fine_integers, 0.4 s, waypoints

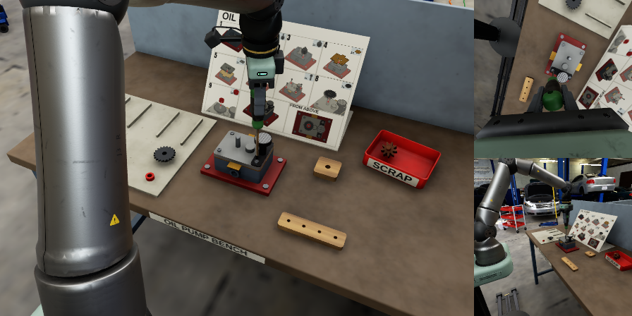R 563 29 251, 0 0 -100, 89 46 0, 33. Camera -47 -217 741, 64 31 -70, 43 -90 -1
56330,2918,25123,16248,26849,11,3280

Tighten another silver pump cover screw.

56344,2926,25121,2690,31269,35,92
